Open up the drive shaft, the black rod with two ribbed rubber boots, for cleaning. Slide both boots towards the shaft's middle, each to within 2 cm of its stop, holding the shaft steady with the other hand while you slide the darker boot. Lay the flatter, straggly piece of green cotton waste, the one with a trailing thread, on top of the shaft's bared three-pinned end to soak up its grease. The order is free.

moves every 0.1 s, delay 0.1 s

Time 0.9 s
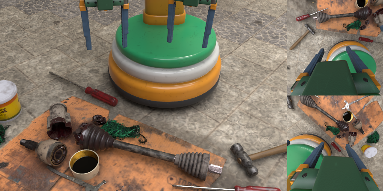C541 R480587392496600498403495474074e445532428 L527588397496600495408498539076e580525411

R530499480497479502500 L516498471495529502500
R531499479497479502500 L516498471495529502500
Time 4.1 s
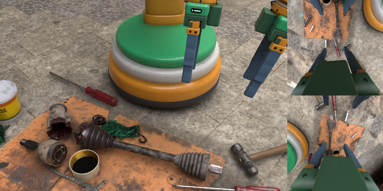C541 R522585363493598480472479406059e484524404 L549585354475596492528515595059e587513403

Re497512496 Le505509499
R499499500e498513496 Le504511499
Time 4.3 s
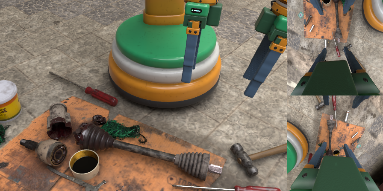C541 R522585363493598480472479406059e483527403 L549585354475596492528516595059e588515403

Re499513496 Le503511499
Re499511496 Le503510499
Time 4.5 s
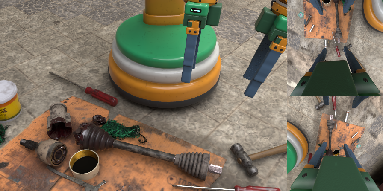C541 R522585363493598480472479406059e482530402 L549585354475596492528516595059e589518403

Re499509497 L500500500e502509499
R499501501e500507498 Le500507499
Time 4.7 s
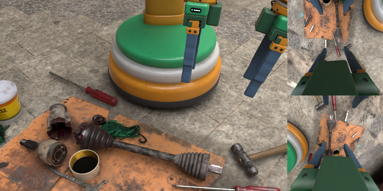C541 R522585363493598480472479406059e482532402 L549585354475596492528516595059e590519403

R499501500e500505499
L499500501
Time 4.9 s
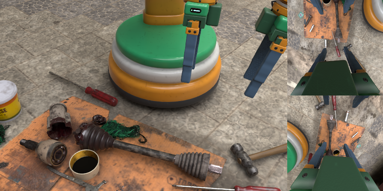C541 R522585363493598481472479406059e482533401 L549585354474596492528515595059e590521403

hold
hold
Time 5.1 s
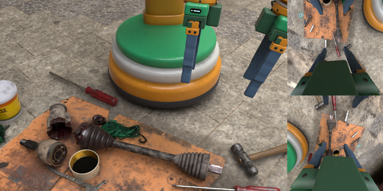C541 R522585363493598481472479406059e482533401 L549585354474596492528515595059e590521403

hold
R500501501 L500501500
R500504501e500505500 L500504500e499504499
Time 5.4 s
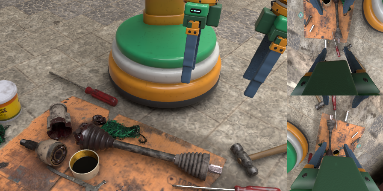C541 R522585363493598481472479406059e482533401 L549585354474596492529515595059e590521403

R500509501e500510500 L500509501e500510500
R499514500e500515500 L500514501e500515500
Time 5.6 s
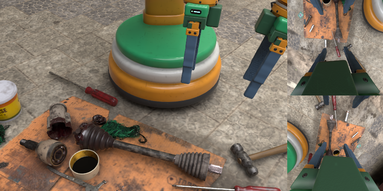C541 R522586363493598481472479406059e482536401 L549586354474596492529515595059e590523403

R499519500e500519500 L499519501e499519500
R500523500e500522500 L499523500e498522500
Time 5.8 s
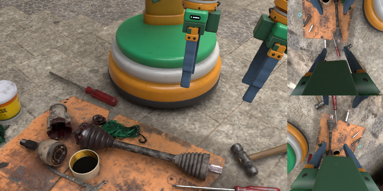C541 R522591363493598481472479406059e482540401 L549591354474596492528515595059e590527403

R500526501e500523501 L500526500e498525500
R500525501e500523501 L500524501e499524500
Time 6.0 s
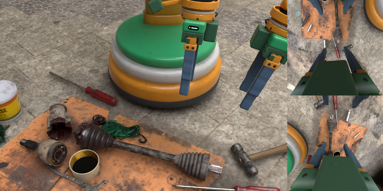C541 R522597363493598481472479406059e482545401 L549597354474596492529515595059e590532403

R500523500e500522501 L500522501e499522500
R500521500e500521500 L500521500e499521500
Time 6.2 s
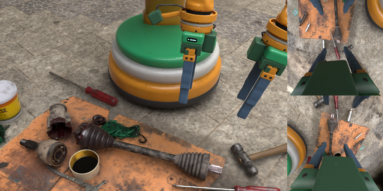C541 R522601363493598481472479406059e482550402 L549601354474596492529515595059e590537403

R500520500e499521500 L500521500e499521500
R499520500e500522500 L500521500e499522500
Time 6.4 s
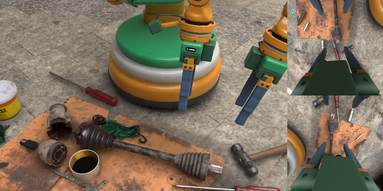C541 R522607363493598481472479406059e482555402 L549607354474596492529515595059e590542403

R499521500e500522500 L499520500e499522500
R500522501e500522500 L499521501e499522500
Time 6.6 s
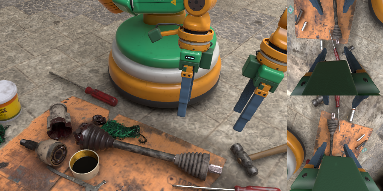C541 R522611363493598481472479406059e482560402 L549611354474596492528515595059e590547403

R500521501e500521500 L500521501e500522500
R500521500e500521500 L500521500e499522500
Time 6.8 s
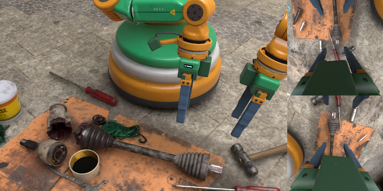C541 R522616363493598481472479406059e482564402 L549616354474596492529515595059e590552403

R500520500e500521500 L500520500e499521500
R500521500e500522501 L500521501e499521500
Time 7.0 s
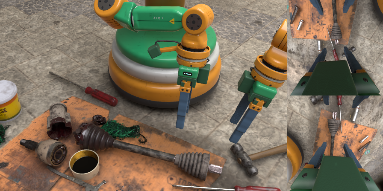C541 R522620363493598481472479406059e482569402 L549621354474596492529515595059e590556403

R500521500e500521500 L500520501e500521500
R500520501e499521500 L500520500e499522500
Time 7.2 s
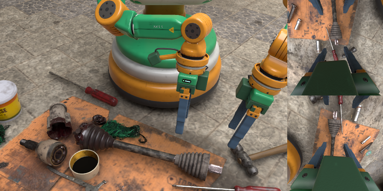C541 R522626363493598481472479406059e483574402 L549626354474596492529515595059e590561403

R499520501e499521500 L500521500e499522500
R499521500e500521500 L500520501e499521500
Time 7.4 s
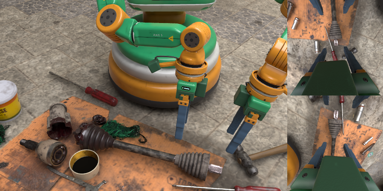C541 R522630363493598481472479406059e482579402 L549630354474596492528515595059e590566403

R500520500e500521500 L500520501e500520500
R500518500e500520500 L500518500e500520500
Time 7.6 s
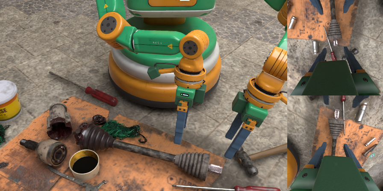C541 R522634363493598481472479406059e482583402 L549634354474596492529515595059e590570403

R500514500e500518499 L500514500e500518499
R500509500e500512499 L499509500e500512499
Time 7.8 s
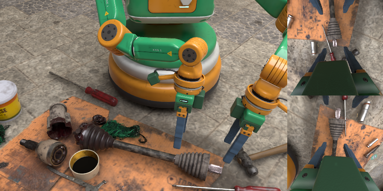C541 R522638363493598481472479406059e482587401 L549638354474596492528515595059e590574403

hold
hold
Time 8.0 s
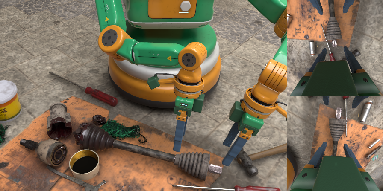C541 R522640363493598481472479406059e482588401 L549640354475596492528515595059e590576403

hold
hold
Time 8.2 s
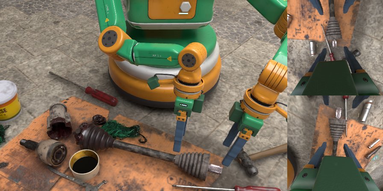C541 R522640363493598481472479406059e482588401 L549640354474596492528515595059e590575403

hold
R499507499 L498506500500500500495
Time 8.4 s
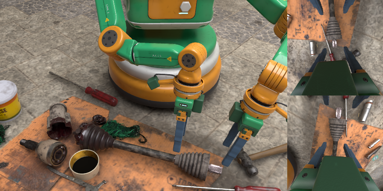C541 R522640363493598481472479406059e482588401 L549640354474596492528515595058e590575403

R499514497499500500497 L495514498500500500486
R498522494 L493522497
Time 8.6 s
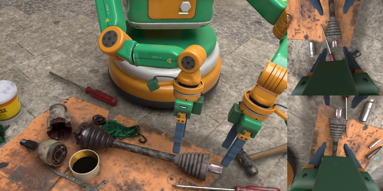C541 R521643363492598480472479406058e483589402 L548643354474596492529515595045e588577402

R498528493500500499500 L491526497499500499500
R498527494 L491526497
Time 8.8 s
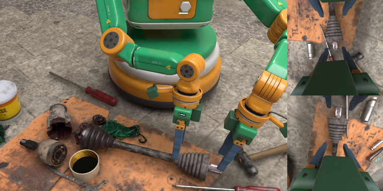C541 R521649361493598481472480406056e484590403 L546649353475596492529515595045e585580402

R499522495 L493522498
R499516497 L496516499
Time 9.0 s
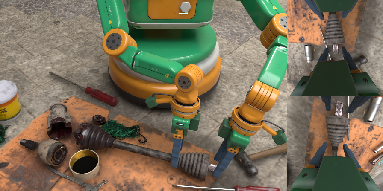C541 R520655360493598481472480406056e485591404 L544655352475597492529515595045e581582401

R500510498 L498509499
R500504499 L499504499
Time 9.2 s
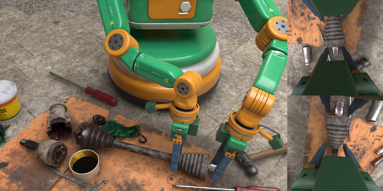C541 R520657359493598481472480406056e486592404 L544656352475596492529515595045e580583401

hold
L500500500
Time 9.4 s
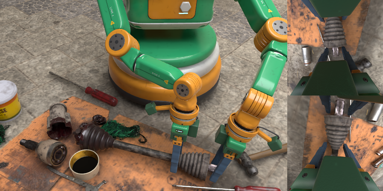C541 R520657359493598481472479406056e486592404 L544657352475596492529515595045e579583401

R500500500499500500460 L500500500499500500460
R500500500499500500460 L500500500500500500460
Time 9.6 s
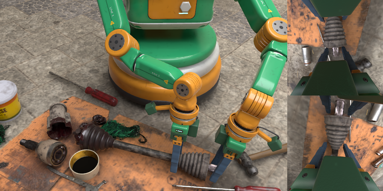C541 R520657359493598480472479406046e486592404 L544657352475596491529516594042e580584401

R500500500500500500460 L500499501500500500460
R500500501501500500472 L500499499499500500478
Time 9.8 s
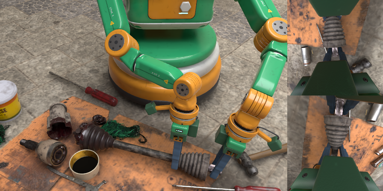C541 R520657359493598480472479406028e486592404 L544657352475597492529515595022e580584401

hold
hold
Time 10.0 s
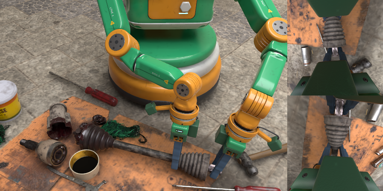C541 R520657359493598480472479406028e486592404 L544657352475597492529515595022e579584401

R498499502
R495498503
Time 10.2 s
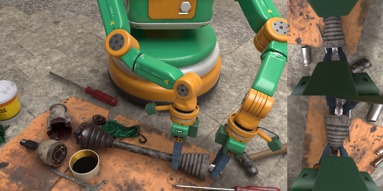C541 R520657359493598480472479406028e486592404 L544657352475597492529515595022e580584401

R491498504
R487497505
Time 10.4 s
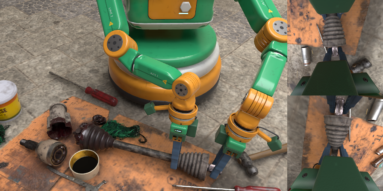C541 R519657359493598480472479406028e483593404 L544657352475597492529515594022e580584401

R484497506
R483497507
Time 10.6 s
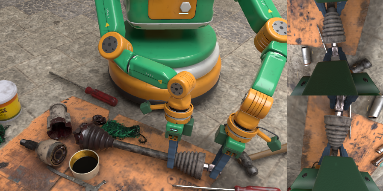C541 R516657360494598480472479406028e479594404 L544657352475596492529515594022e580584401

R482497507
R483497506
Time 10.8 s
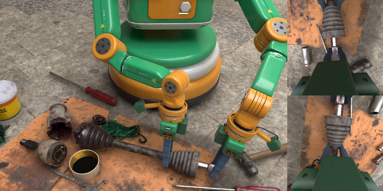C541 R512657362494598480472479406028e475595405 L543657352475596492529515594022e580584401

R486497505
R490497504
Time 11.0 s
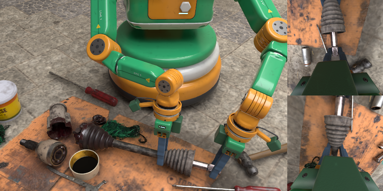C541 R509657362494598480472479406028e472596406 L543657352475596492529515594022e579584401

R493497503
L502499499
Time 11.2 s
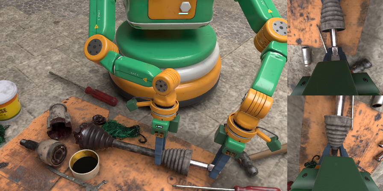C541 R509657363494598480472479406028e471596406 L543657352475596492529515594022e580584401

hold
R498497501
hold
R498497501500500501510
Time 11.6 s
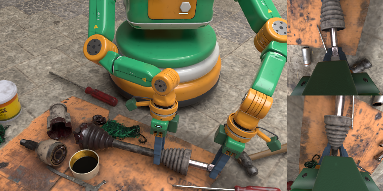C541 R509657363494598480472479406028e471596406 L543657352475596492530515594022e579584401

hold
hold
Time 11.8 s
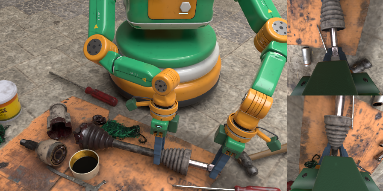C541 R508656363493598480472479406038e471596406 L543657352475596492529515594022e579584401

hold
L501498499
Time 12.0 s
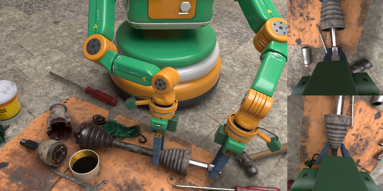C541 R508656363493598480472479406038e471596406 L543657352475596492529515594022e579584401

R498500501
R494500502
R482500506
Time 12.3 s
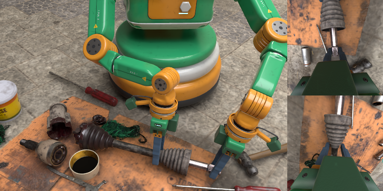C541 R507656363493598480472479406038e470596406 L543657352475596492529515594022e579584401

R467500510
R458500513 L502498499
